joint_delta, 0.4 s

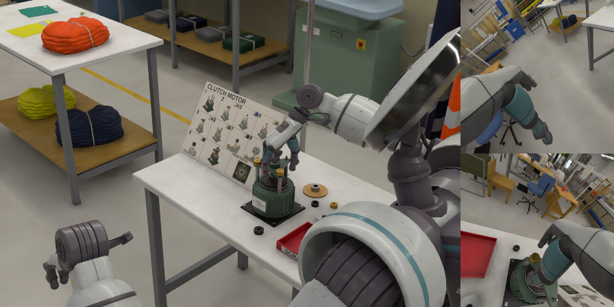R joints 70 52 -33 87 90 -82 -50, 745 -359 951, -1 -1 -100, 35 94 -1, 47, tips 21 11 153, 22 103 153, 9 54 93. L joints 40 39 11 120 41 -99 11, 635 436 1001, 0 0 -100, -100 0 0, 119, tips 21 13 152, 30 -130 154, 6 -130 154. Torso joints 469. Base. Camera -319 856 1924, 63 -60 -49, -69 -73 0

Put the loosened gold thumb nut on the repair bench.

R450538514588389604759490t501506492i502491486m500500500 L500500500499500500500500 B500500500
